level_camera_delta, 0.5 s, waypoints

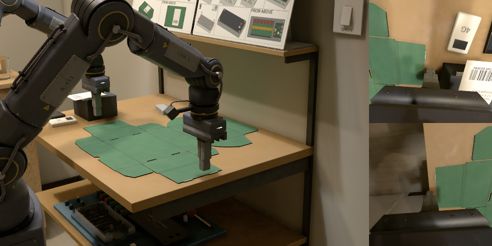R 35 468 1152, 0 100 0, -57 0 82, 0. L -296 468 1630, 0 100 0, -57 0 82, 0. Base. Camera 1287, -1 30 95, 100 3 0

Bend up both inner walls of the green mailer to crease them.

R501525501500501499501 L503525497500500500501 B500500500
